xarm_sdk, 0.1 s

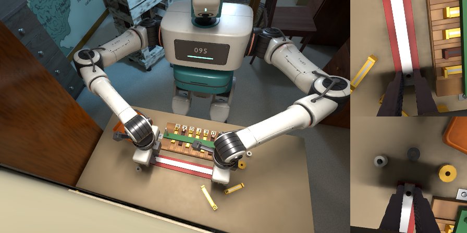R 516 -109 23, 0 0 -100, -100 0 0, 18. L 516 139 24, 0 0 -100, -100 0 0, 18. Base. Camera 704 79 715, -49 -19 -85, -25 97 -7
right.set_servo_cartesian([515.8, -108.6, 23.2, -179.8, 0.1, -89.9])
right.set_gripper_position(122)
left.set_servo_cartesian([516.4, 138.8, 23.7, -179.8, 0.0, -90.1])
left.set_gripper_position(122)
base.move(0.0, 0.0, 0.0)

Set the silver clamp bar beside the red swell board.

right.set_servo_cartesian([515.6, -108.5, 23.5, -179.9, 0.1, -90.1])
right.set_gripper_position(261)
left.set_servo_cartesian([516.6, 138.8, 23.7, -179.9, 0.0, -90.2])
left.set_gripper_position(261)
